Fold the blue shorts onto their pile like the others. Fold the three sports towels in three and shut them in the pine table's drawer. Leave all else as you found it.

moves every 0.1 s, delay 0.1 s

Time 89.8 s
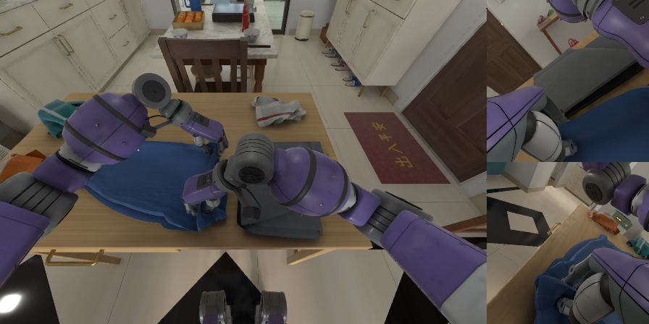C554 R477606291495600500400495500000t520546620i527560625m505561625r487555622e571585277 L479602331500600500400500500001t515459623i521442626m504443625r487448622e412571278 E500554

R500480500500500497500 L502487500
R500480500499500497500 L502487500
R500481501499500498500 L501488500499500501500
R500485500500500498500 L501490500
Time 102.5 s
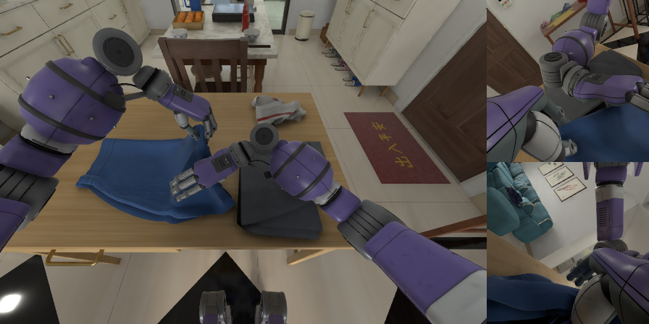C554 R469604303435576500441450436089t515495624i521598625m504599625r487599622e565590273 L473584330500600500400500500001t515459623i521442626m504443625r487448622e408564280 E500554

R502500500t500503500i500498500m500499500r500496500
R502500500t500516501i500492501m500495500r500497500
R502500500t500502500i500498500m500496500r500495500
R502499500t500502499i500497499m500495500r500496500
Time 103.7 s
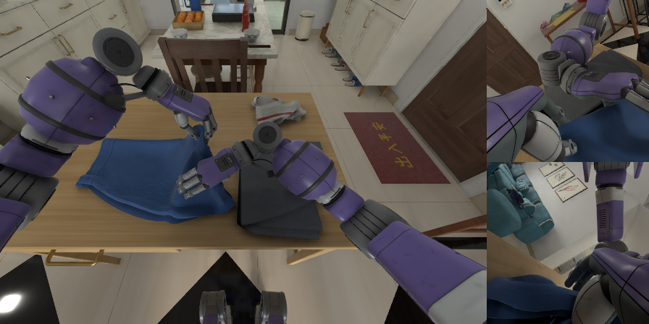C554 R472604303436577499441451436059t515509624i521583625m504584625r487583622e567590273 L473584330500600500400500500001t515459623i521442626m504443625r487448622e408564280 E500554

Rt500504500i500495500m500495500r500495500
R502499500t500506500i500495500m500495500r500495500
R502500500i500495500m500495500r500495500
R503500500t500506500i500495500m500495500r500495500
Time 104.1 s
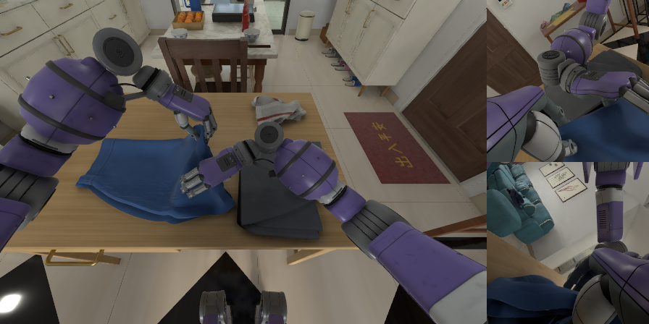C554 R473604303436577499441451435048t515514624i521577625m504578625r487577622e567590273 L473584330500600500400500500001t515459623i521442626m504443625r487448622e408564280 E500554

Rt500509500i500495500m500495500r500495500
R502499500t500506500i500495500m500495500r500495500
R502500500t500504500i500496500m500495500r500495500
R503500500t500505500i500496500m500495500r500495500
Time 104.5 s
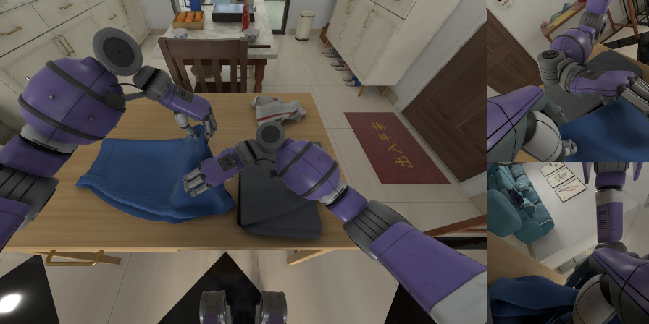C554 R474604303436577499442451435034t515522624i521571625m504572625r487571622e568590272 L473584330500600500400500500001t515459623i521442626m504443625r487448622e408564280 E500554

R502500500t500504500i500496500m500495500r500495500
R502499500t500506500i500494500m500495500r500495500
R502499500t500505500m500495500r500495500
R502500500t500505500i500495500m500495500r500494500
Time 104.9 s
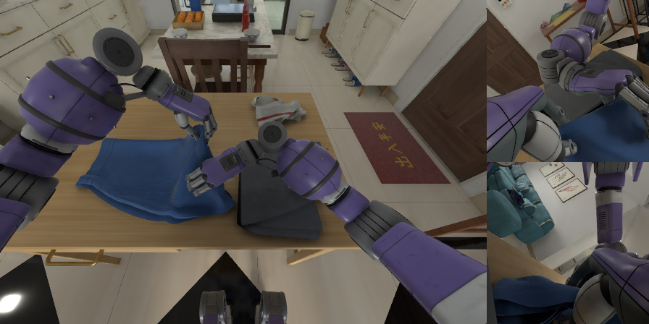C554 R474604303436577499442451435024t515527625i521566625m504566625r487565622e569590272 L473584330500600500400500500001t515459623i521442626m504443625r487448622e408564280 E500554

R502500501t500505500i500495500m500495500r500494500
R502500501t500505500i500495500m500494500r500495500
Rt500505500i500495500m500495500
Rt500505500i500496500
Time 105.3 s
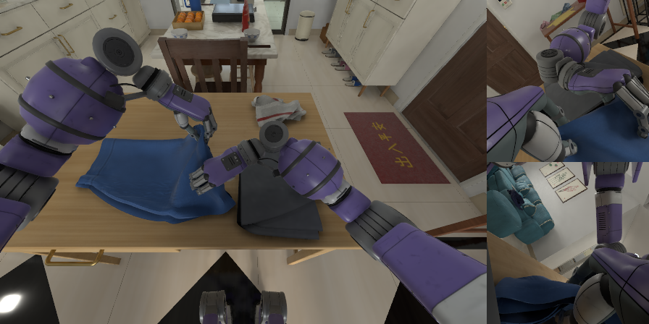C554 R475604304436577499442451435012t515533625i521560625m504559626r487558622e569590272 L473584330500600500400500500001t515459623i521442626m504443625r487448622e408564280 E500554

Rt502517494i500491497m500495498r500495500
Rt504532485i499482492m501490495r500494500
R501500500t506540476i499476488m501486493
hold
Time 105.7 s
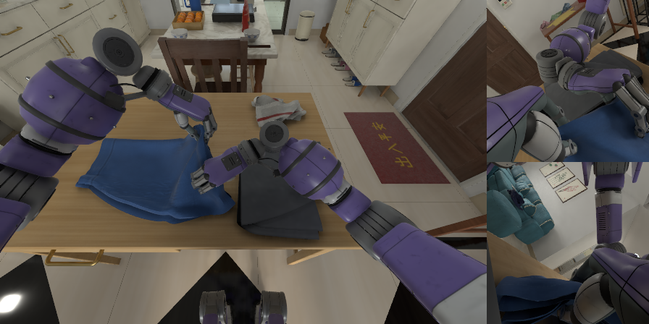C554 R475604304436577499442451435001t515539624i521555625m504555625r487553622e569590272 L473584330500600500400500500001t515459623i521442626m504443625r487448622e408564280 E500554

hold
Rr500498500
Rt506539477i500475488
Rt506539476m501486493
Rt506540476
hold
Rr500498499
hold
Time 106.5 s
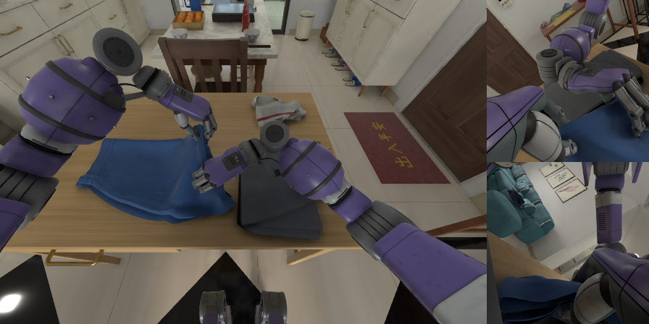C554 R476604304436577499442451435000t515539624i520555625m503555625r487549622e570590272 L473584330500600500400500500001t515459623i521442626m504443625r487448622e408564280 E500554

hold
R500497499498503499500
R499494498496505498500 L500500500
R499491497495508497500
R499490497493511497500 L500501500
R499489497492512497500
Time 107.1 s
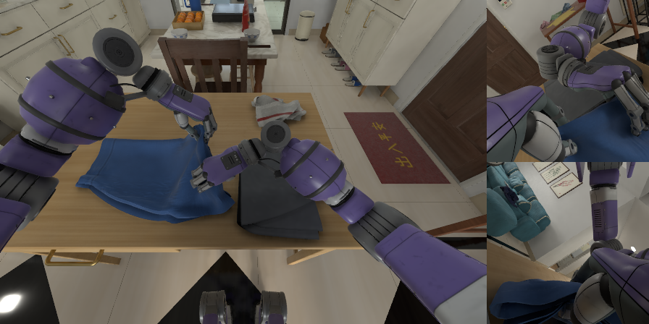C554 R475602303438579500436450442000t515539624i520555625m503555625r487549622e571590271 L473584330500600500400500500001t515459623i521442626m504443625r487448622e408564280 E500554

R499488497492512496500 L500501500
R498488497493512496500 L500501500
R498488497493512496500 L500501500500499500500
R498488497492512497500
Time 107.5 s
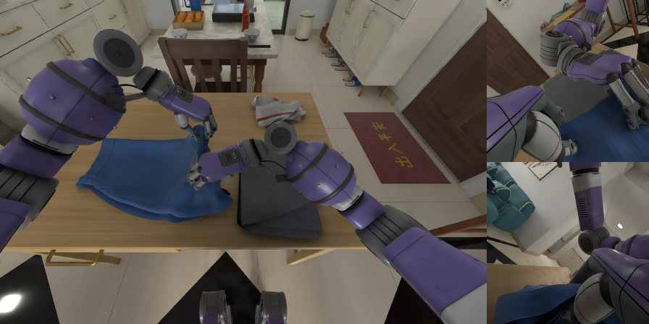C554 R475597302443582501425448459000t515539624i520555625m503555625r487549622e574590270 L473585330500600500400500500001t515459623i521442626m504443625r487448622e408564280 E500554

R499488497492512497500 L500501500
R499489496492512496500
R499488496492512496500 L500501500
R499488497493511496500
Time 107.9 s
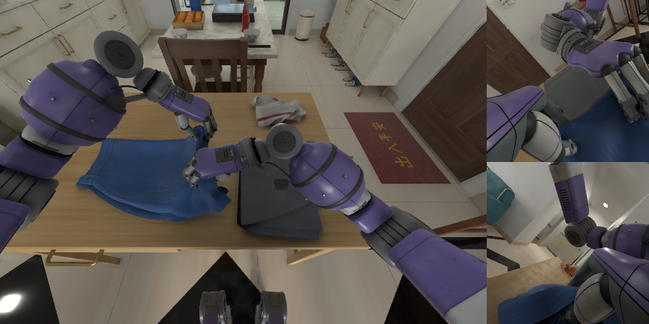C554 R475593300447585501417449478001t514539624i520555625m503555625r487549622e576589269 L473585330500600500400500499001t515459623i521442626m504443625r487448622e408564279 E500554

R499489498493511496500 L500501500
R499491498494510497500
R499493498495507498500
hold
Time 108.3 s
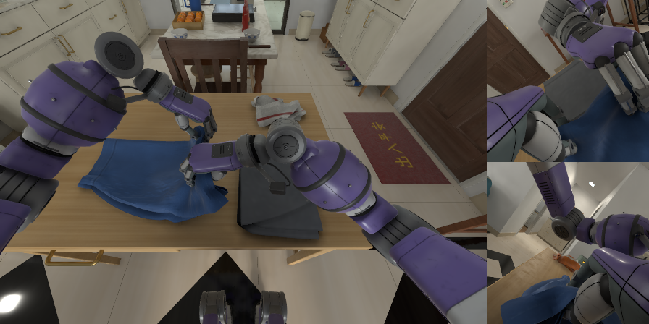C554 R474589299452588501412452496001t514539624i520555625m503555625r487549622e577589270 L473586330501600500400501499001t515459623i521442626m504443625r487448622e408564279 E500554

hold
hold
hold
hold
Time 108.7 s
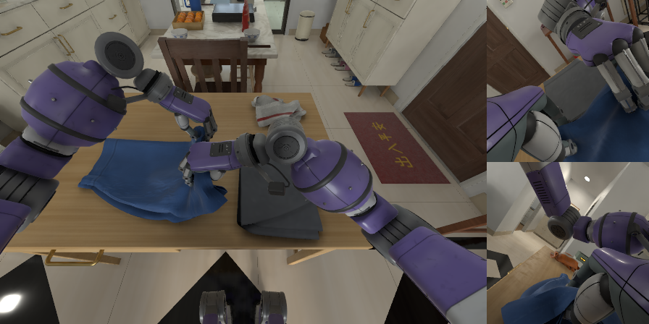C554 R474588299453588500412453500001t514539624i520555625m503555625r487550622e576589270 L473586330501600500400501499001t515459623i521442626m504443625r487448622e408564279 E500554

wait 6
R501499500 L501500500
R505494499 L506496500500500501500
R511489499 L512491499
R519483499 L519485499
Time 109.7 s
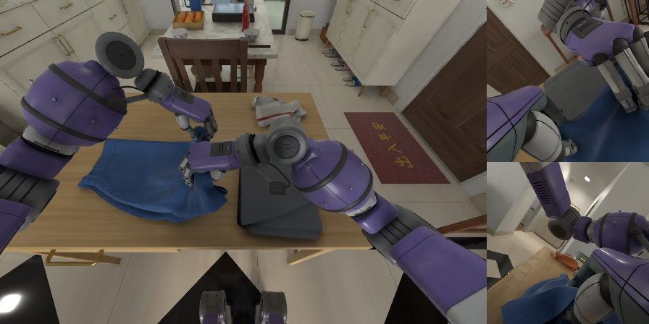C554 R474588299453588500412453500001t514539624i520555625m503555625r487550622e577588270 L474586330500600500400500499001t515459623i521442626m504443625r487448622e408564280 E500554

R524480499 L524483498
R526480498 L527483498
R527483498 L528485499
R528486498500501499500 L529488499e517493515
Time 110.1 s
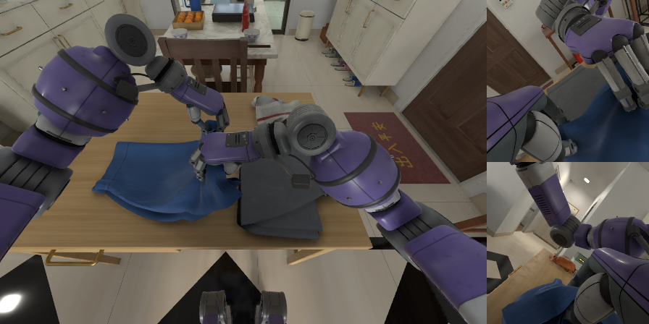C554 R483580298453588500412453499001t514539624i520555625m503555625r487550622e583585270 L483579329500600500400500499001t515459623i521442626m504443625r487448622e414562285 E500554

R528490499 L529491499
R529493499499503500500 L529493499500500500500
R530495499499504500500 L530494499
R531496498499505500500e528488480 L531496498
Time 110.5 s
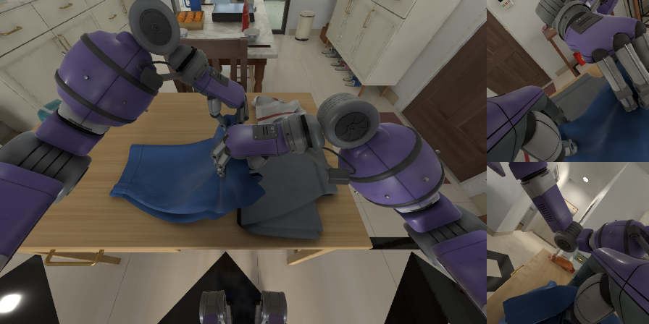C554 R495575298453588501412453502001t514539624i520555625m503555625r487550622e593581266 L495575329499600500400499499001t515459623i521442626m504443625r487448622e421560290 E500554

R531497498499505500500 L531496498
R532497499498505500500 L532497499
R532498499498505500500 L532498499
R532499499499506500500 L532499499
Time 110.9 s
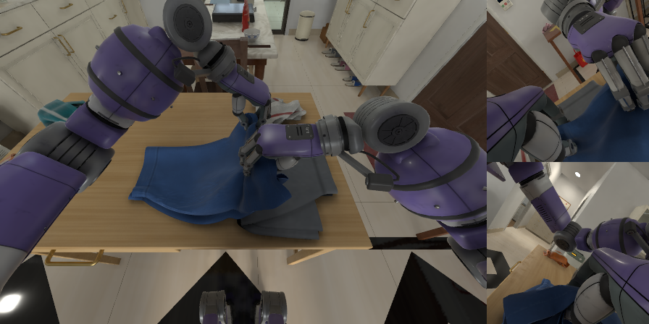C554 R508574297453588502412453508001t514539624i520555625m503555625r487550622e604576258 L507573329499600500400499499001t515459623i521442626m504443625r487448622e430559295 E500554

R531500498499507500500 L531500498
R532502498498509500500 L532503498
R532505498497510500500 L531506499
R531508498497511500500 L531509499
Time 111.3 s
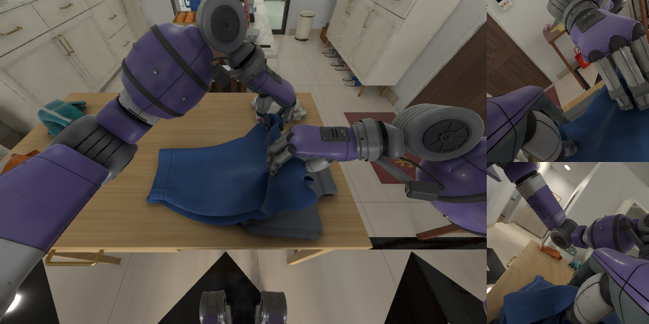C554 R521574297453588505414453518001t514539624i520555625m503555625r487550622e614570246 L520573328499600500400499499001t515459623i521442626m504443625r487448622e440558298 E500554

R530510498498511500500 L530511499
R528511498498510500500 L529513499
R527513498498509500500 L527514500
R526517499498508500500 L525518500
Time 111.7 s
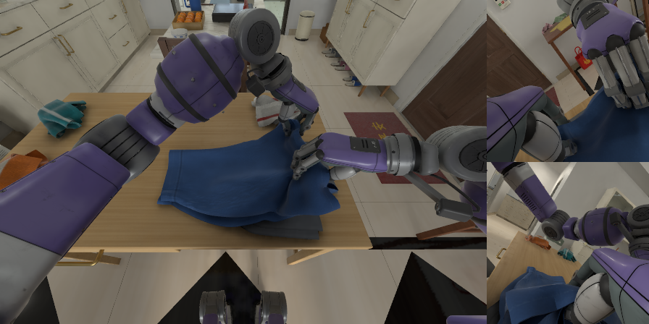C554 R533578297454588509418453532001t513539624i520555625m503555625r486551623e621562231 L533578328499600500400499499001t515459623i521442626m504443625r487448622e450559299 E500554

R524519499499507500500 L522520500
R517517499499505499500r502491496 L516519500
R512513499499504499500 L511514501
R506507500 L505508501
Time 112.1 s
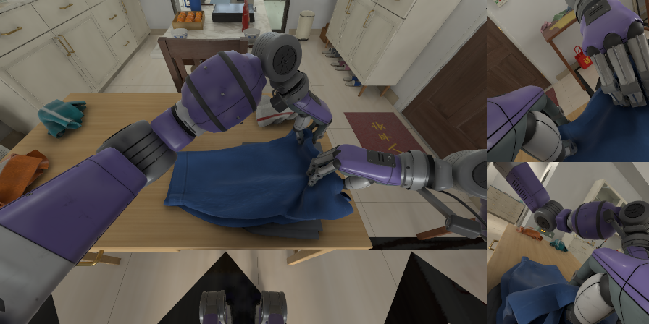C554 R542585296454588512421454541001t513539623i520555625m503555625r486552623e620564220 L542585327499600500400499499001t515459623i521442626m504443625r487448622e457561298 E500554

Rr502493497 L502503501
Rr502494497
hold
Rr502493497
Rr502492496
hold
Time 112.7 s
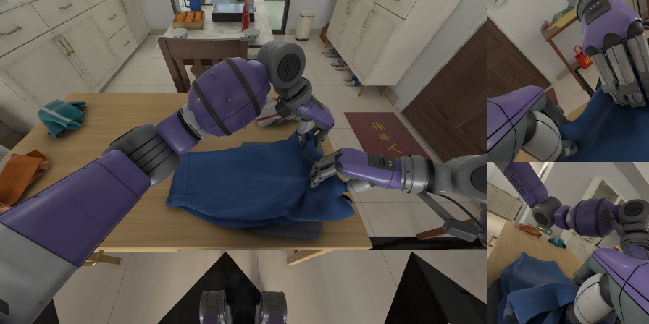C554 R544587296455589512422455542001t513539624i520555625m503555625r488551623e619565218 L544587327500600500400500499001t515459623i521442626m504443625r487448622e458562297 E500554

hold
R500503500 L500503501
R501507500 L501507502
R502511501 L503512502500501500500
R502514502500500500500 L504515502
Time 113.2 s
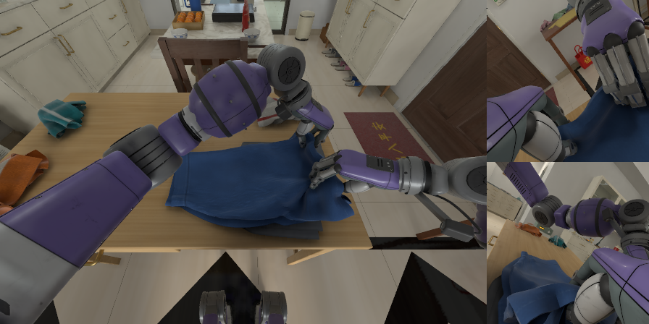C554 R544588297455589512422454542001t513539624i520555625m503555625r488550623e619565218 L544588327500600500400500499001t515459623i521442626m504443625r487448622e459563297 E500554

R501516502 L503516503
R500516502 L502516503
R499516502501498498500 L501517502
R499516502501496495500 L500517501
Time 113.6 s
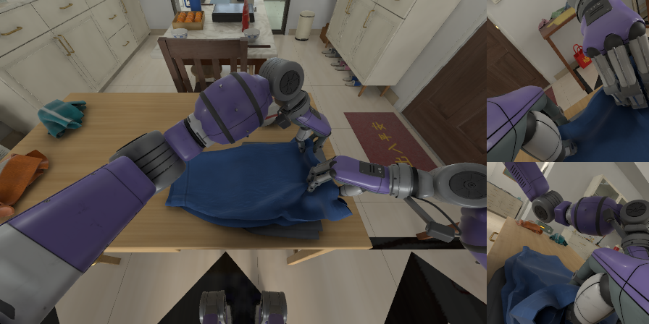C554 R545595298455588512422454542001t513539624i520555625m503555625r488549622e617568218 L546595328500600500400500500001t515459623i521442626m504443625r487448622e460565296 E500554

R498516501501495493500 L499517502
R497516501501495493500 L499517502
R497513501501496495500 L499514501
R497509500500497496500 L500510501
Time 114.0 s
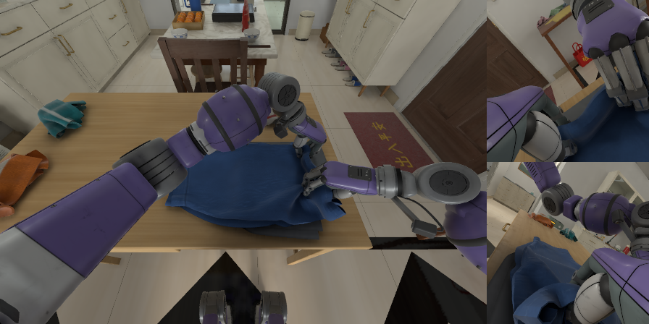C554 R544601298462592511415460536001t514539624i520555625m503555625r488548621e617569221 L546602329500600500400500500001t515459623i521442626m504443625r487448622e460568294 E500554

R498505500
hold
L499502500
R500501499
hold
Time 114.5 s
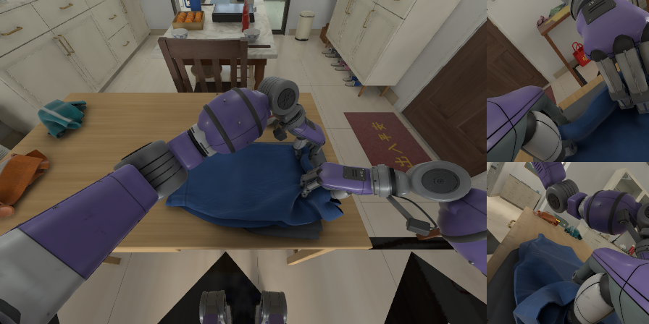C554 R544603299464593510414463534001t514539624i520554625m503555625r488548621e617569224 L546603329500600500400500500001t515459623i521442626m504443625r487448622e460569294 E500554

hold
L500500500
hold
hold
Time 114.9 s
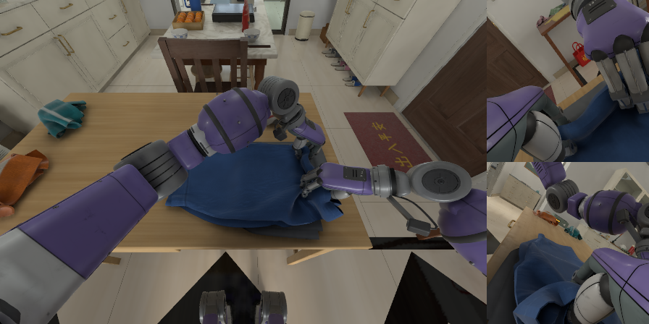C554 R544603298464593510414463534001t514539624i520554625m503555625r488548621e617569223 L546603329500600500400500500001t515459623i521442626m504443625r487448622e460568294 E500554

hold
L500500500
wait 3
Rt507540477
R499501500500500500500t507537480i500478489m502487494r500497498 L499502500t506465481i498524489m501512495
R497501500t504521491i500489495m501494497r500502499 L499504500t503482492i499513495m500506497r500497500
R497501501t502502499i501501499m500502499r500508500 L499504500t501501500i499502499m500500499r501493500
R497501501t501497501i501503501m499502500r500509500 Lt500506501i499499500m499499500
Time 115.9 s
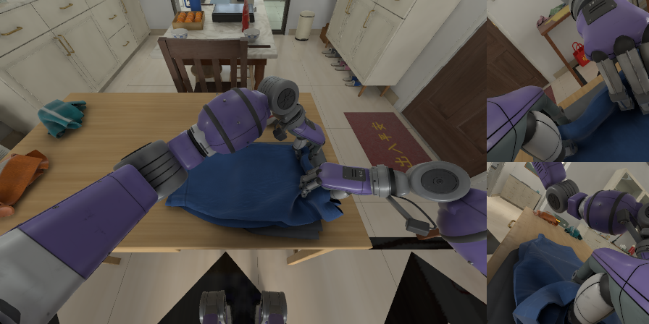C554 R543603298464593510414463534001t514539624i520554625m505556626r488550621e617569224 L546603329500600500400500500002t515459623i522442626m504442626r487447622e460569294 E500554

R497500501t501492501i501508501m500507500r500511500 L500503500t500511501i499495500m500495500r501491500
R497500501t501494501i501506501m500504500r500506500 L501503500t500508501i500497500m500498500r500497500
R498500501t501489500i501511500m500507500r500508500 L502503499t500514501i500492499m500492499r500493500
R499500501t501494500i501505500m500501500r500502500 L502502499t500511501i500497500m500498500r500498500
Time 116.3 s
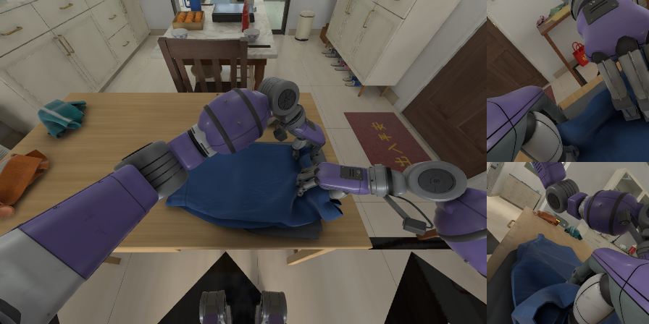C554 R542603299464593510414463534012t515534624i521560626m504561625r488560621e617570224 L546604329500600500400500500011t515465623i521439626m504439625r488438622e461569294 E500554

R499499501t501489499i500509499m500506500r500506500 L502502500t500516501i500493500m500493500r500493500
Rt501492500i500502500m500503500r500503500 L502502500i500498500m500497500r500496500
Rt500488499i499505500m500508500r500507500 L502502500500499499500t501517500i500494500m500493500r500492500
R500499500500499500500t500491500i500502500m500505500 L502501500t501513500i500497500m500497500r500497500
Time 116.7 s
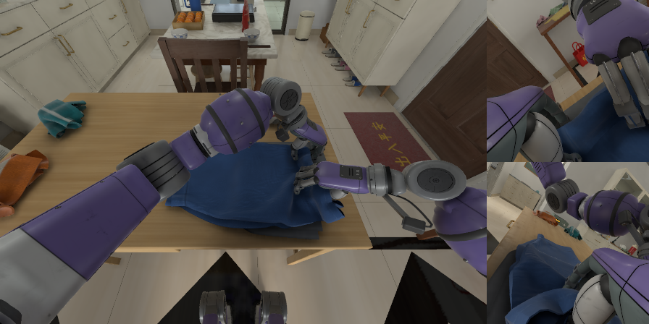C554 R542603299464593510414463534028t516525624i521569625m504566625r488566621e617570225 L547604329500600500400500500028t515476624i521433625m504432625r488432622e462568294 E500554

R502499500t500490500i500503500m500505500r500505500 L503501500500500500500t501513500i500495500m500496500r500496500
R506499500i500503500m500503500r500504500 L504500500m500497500r500497500e501495503
R511498500 L505498499e500492505
R516498500t500496501i500502500m500502500r500502500 L505496500t500504501i500498500m500498500r500498500e500491505
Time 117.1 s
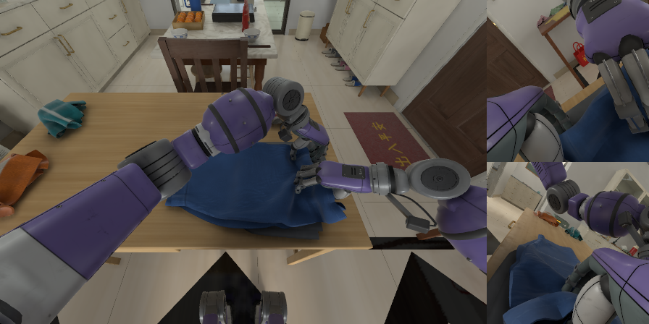C554 R543602299464593510413463533040t516517623i521572625m504572625r488573621e617569225 L548604329500600500400500500045t515487624i521427625m504427625r488427622e462568294 E500554

R520497500t499499501 L506494500t500501501e502491504
R524496499t499503501i500502500m500502500r500502500 L507492500t500498501i500501500m500501500r500501500e503490504
R527496499t500505500 L508492499t500486499i500506499m500503499r500506500e504490504
R527496499t500504500m500502500 L508492500t500493500i500499500m500499500r500498500e504490504
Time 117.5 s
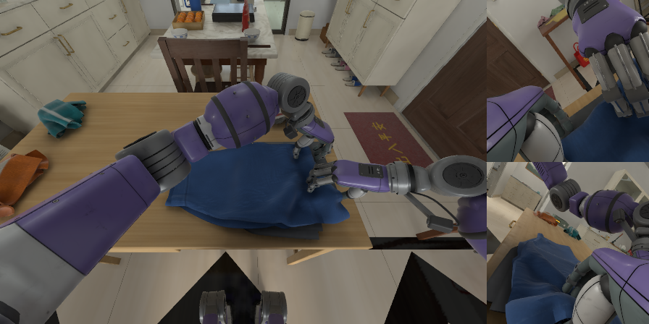C554 R552601299464593510413463533044t515515624i521574625m504574625r488575621e618567222 L551601329500600500400500500047t515488625i521427625m504427625r488426622e463564296 E500554

R523497499m500501500 L507493500i500501500m500501500r500499500e503490504
R517498499 L505495501i500495501m500497501r500495500e502491503
R509499500 Le501495502
hold
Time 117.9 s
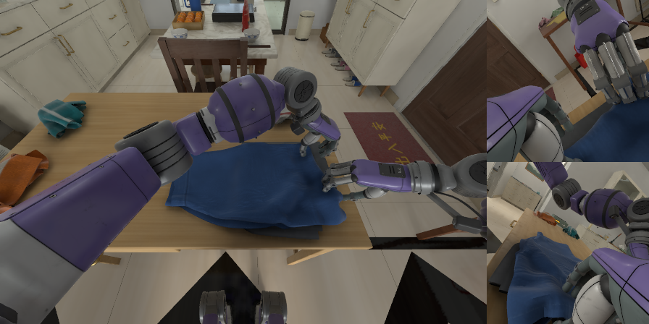C554 R561599298464593510413462533042t515518624i521575625m504575625r488575621e619565218 L553599329500600500400500500040t515482624i521427625m504426625r488425622e464560298 E500554

R500500500 Lt500499500
hold
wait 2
R499499500i500501500m500501500r500501500 L499499500r500501500
R496494501500497499500 L496494500t500501500m500499500r500499500e493493503
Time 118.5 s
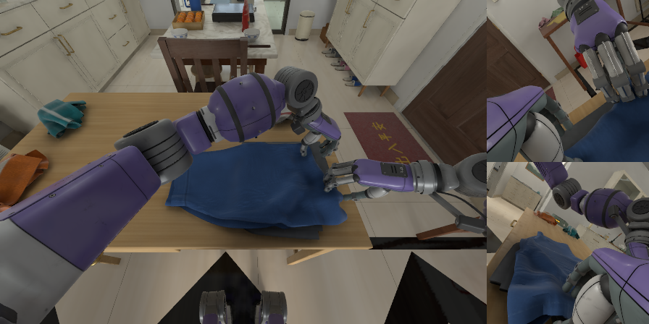C554 R561599298464593510413463533042t515518624i521575625m504575625r488575621e619565218 L553599329500600500400500500041t515481624i521425626m504425626r488424622e465559298 E500554

R491486502500493497500t500499500i500502500r500502500 L491488501t500502500i500499500m500498500e488487507
R484479503500489495500m500501500 L485481502e482486507
R479475502499487494500t500498500i500502500m500502500r500502500 L479478503t500502500i500498500m500498500r500498500
R475477502499486493500t500498500 L475479503
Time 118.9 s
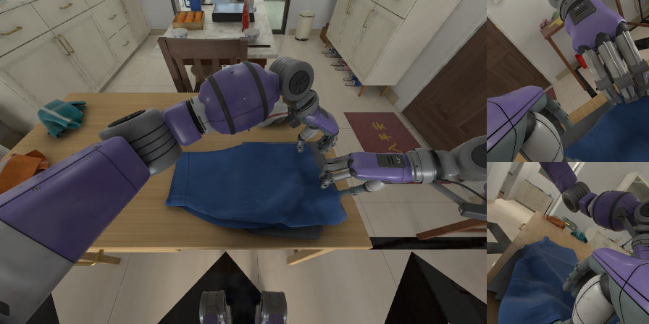C554 R556593299468594506408467523044t515518624i521577625m504576625r488577621e621561224 L549593329500600500400500500044t515483624i521424626m504423626r488423622e460556300 E500554

R473484502499486494500t500498500 L473487503t500502500i500498500
R468491503500490494500 L469493503
R463496503501494494500t500499500i500501500m500501500r500501500 L465497503m500499500r500499500
R458499503501498494500 L461500503
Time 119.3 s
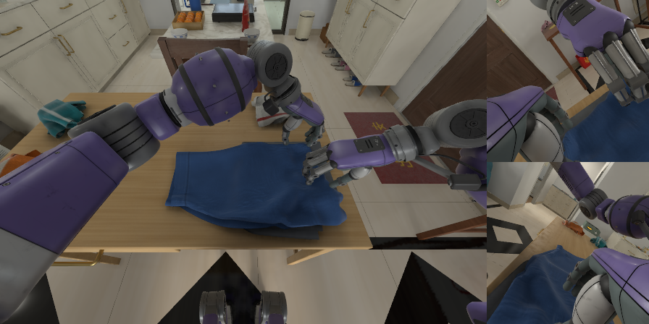C554 R545588299476597500403476508047t515516624i521578625m504578625r488578621e621560240 L537588330500600500400500500047t515484624i521422626m504422626r488422622e450554300 E500554

R454500503500498495500t500499500 L458501503t500501500i500499500r500499500
R450500504500498495500 L455501503e462501492
R447500504501498494500t500499500i500501500m500501500r500501500 L453501503m500499500r500499500e461499490
R445499503501498494500 L450500503
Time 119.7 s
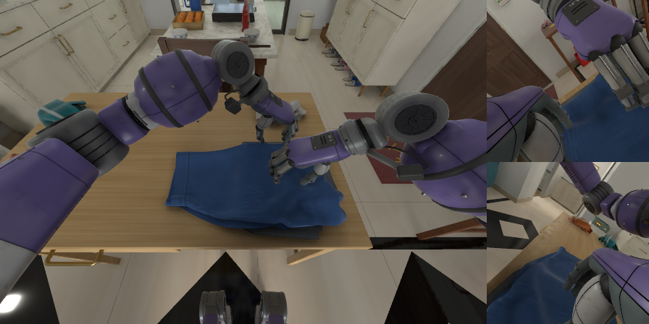C554 R526588301484599499401484505048t515515624i521578625m504579625r488579621e611569255 L520588332500600500400500500049t515485624i521421626m504422626r488421622e436556298 E500554

R444499503501498494500t500499500i500501500r500501500 L449500503t500501500i500499500r500499500
R444500503500498495500 L450500503
R443500502500499495500t500499500i500501500m500501500r500501500 L450500503t500501500i500499500m500499500r500499500
R444500501501499495500 L450501501t500501500
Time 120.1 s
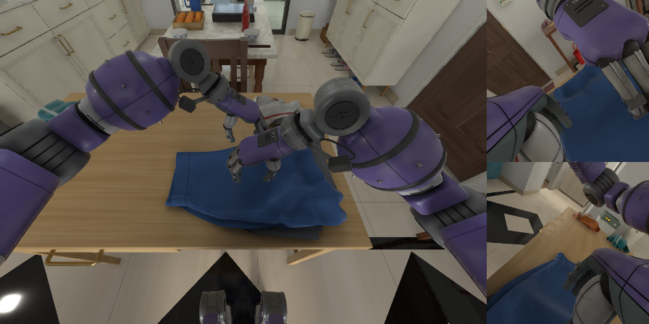C554 R504588302493600499400493502050t515514624i521579625m504580625r488580621e593575273 L500588333500600500400500500050t515486624i521421626m504421626r488420622e421556292 E500554

R447501501501498494500t500499500i500501500m500501500r500501500 L452500501t500501500i500499500m500499500r500499500
R449503501501498495500 L454502500500500499500e471496481
R451505500500499497500t500499500i500501500m500501500r500501500 L456505500500500498500t500501500i500499500m500499500r500499500
R453510500500500498500t500499500 L456511500500500498500
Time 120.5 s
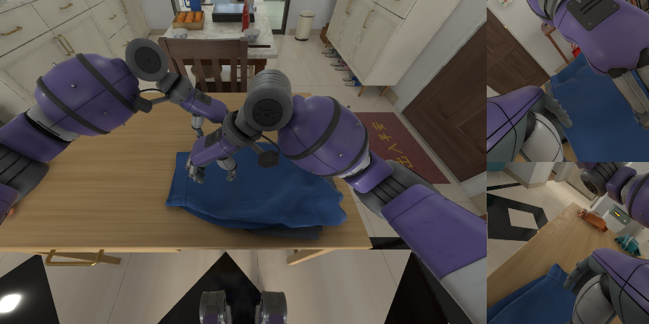C554 R483589302501600500400501500052t515514624i521580625m504581625r488581621e571575286 L480589333501600500400501500052t515487624i521420626m504420626r488419622e408555284 E500554

R453515500t500498500i500501500m500501500r500501500 L456516500499500498500t500501500i500499500m500499500r500499500
R453520500501500499500t500499500 L457521500499500497500t500501500r500499500
R455522500501500498500 L458522500500500497500
R464519500 L466519500500500498500
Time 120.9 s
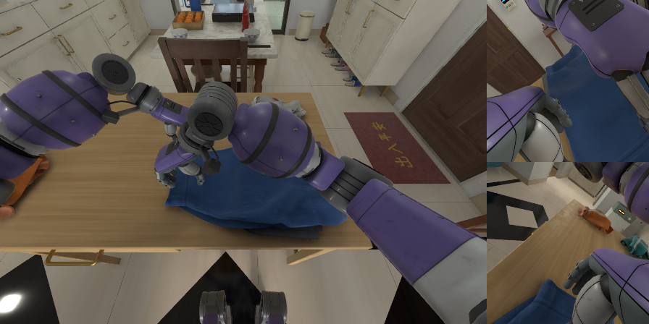C554 R463595302504600500400504500054t515512624i521581625m504581625r488582621e554575290 L463596333505600500400505500053t515488624i521419626m504419626r488418622e399556276 E500554

R474513500 L476514500500500499500
R487507500500500500500 L489508500
hold
hold
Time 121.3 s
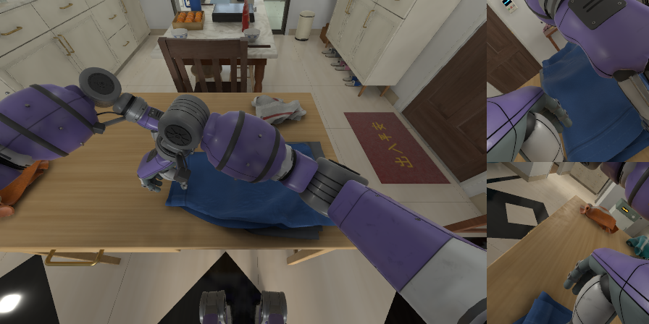C554 R454600302506600500400506500054t515512624i521581625m504581625r488582621e544575289 L455600333507600500400507500054t515488624i521419626m504419626r488418622e396557271 E500554

hold
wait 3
L501499501
hold
L500500500
